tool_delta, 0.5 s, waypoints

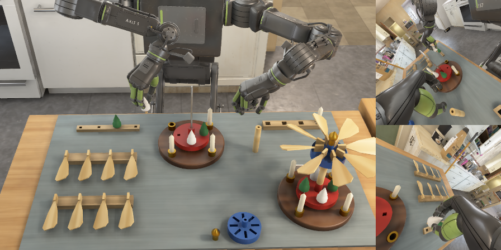R -131 867 1092, -10 99 2, -65 -5 -76, 12, tips 15 32 124, 24 60 125, 6 58 125, -10 42 57, -22 42 51. L 184 836 1019, -2 100 2, 100 2 -7, 32, tips 15 -23 125, 23 -71 125, 6 -70 125, -10 -40 66, -22 -39 60. Base. Camera 1008, 0 66 75, 100 0 0

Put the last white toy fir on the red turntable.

R604428502499496533488t501513496i499493498m500494497r500501499l500500500 L553631508499499493499t500500500i500500500m500500500r500500500l500500500
